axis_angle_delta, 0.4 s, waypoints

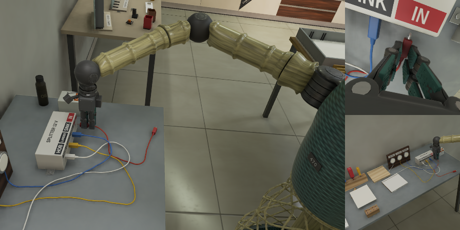R 871 -423 55, 2 0 -100, -17 -98 0, 13. Camera 843 492 866, -25 -74 -63, -97 21 13

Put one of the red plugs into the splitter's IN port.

position: 0.2 0.0 0.0; rotation: 0.07 0.99 -0.10 1.4; gripper: 0.0
